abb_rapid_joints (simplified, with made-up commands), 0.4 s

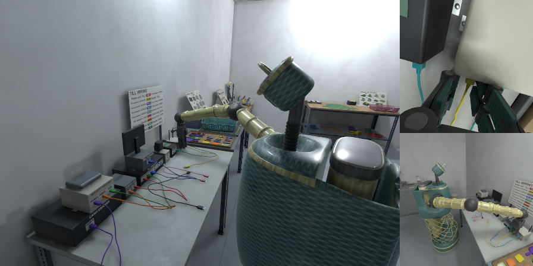R joints 109 33 43 52 -55 -80 -13, 947 -464 851, -10 -4 -99, 35 -94 0, 26. Torso joints 520. Base. Camera -105 699 1474, 57 -76 -31, -79 -61 2
MoveAbsJ [109.5,32.8,42.7,52.2,-55.0,-79.7,-12.9], v10, fine, tool0;
g_MoveTo 26.2;
Set_torso [520.2];
Set_base [0.0,0.0,0.0];

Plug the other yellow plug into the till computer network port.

MoveAbsJ [114.6,35.2,41.2,58.6,-55.7,-80.3,-11.9], v150, fine, tool0;
g_MoveTo 38.3;
Set_base [0.3,0.0,0.0];
